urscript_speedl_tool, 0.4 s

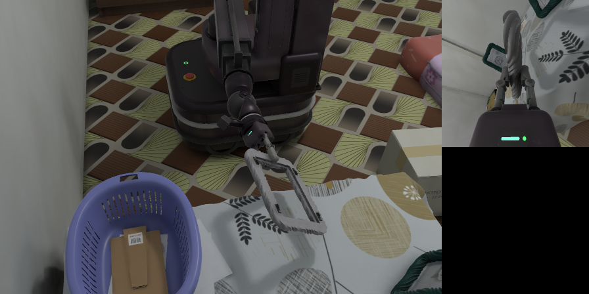R 109 674 650, 29 4 -96, -56 82 -13, 17. Camera 773, 0 70 72, 100 0 0

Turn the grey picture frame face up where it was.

speedl(in_tool([0.010, -0.012, 0.033, 0.06, 0.06, -1.34]), a=5)
rq_move(255)
